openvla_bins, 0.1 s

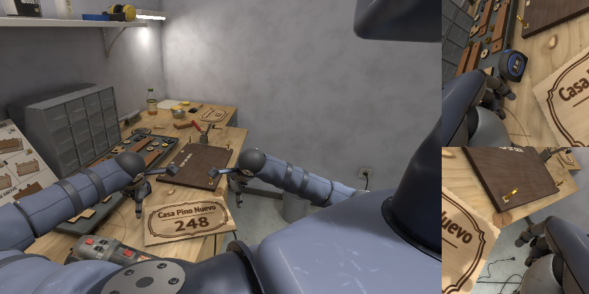R 46 164 825, 4 87 48, -26 -46 85, 47, tips 15 4 124, 16 89 125, 6 43 74, -10 40 67, -21 39 59. L -246 172 739, -12 89 43, 27 45 -85, 47, tips 15 -4 125, 15 -89 126, 6 -43 74, -10 -40 66, -21 -39 60. Base. Camera 586, 4 -89 -45

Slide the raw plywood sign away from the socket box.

128 128 128 128 128 128 125 128 128 128 128 128 128 128 128 128 128 128 128 128 128 128 126 133 129 128 128 128 126 128 128 128 128 128 128 128 128 128 128 128 128 128 128 128 128 128 128
